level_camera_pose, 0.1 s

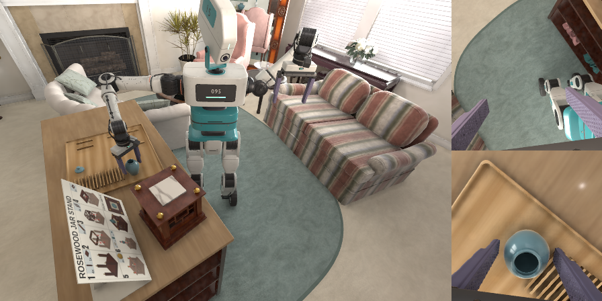R -461 857 788, 0 100 0, -49 0 -87, 90. L 316 450 858, 0 100 0, -100 0 -9, 128. Base. Camera 1716, 4 67 74, 100 -6 0
R385714447500600500451500413090 L579612464500600500400500491128 B500500500

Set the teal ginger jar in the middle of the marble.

R385714447500600500451500413064
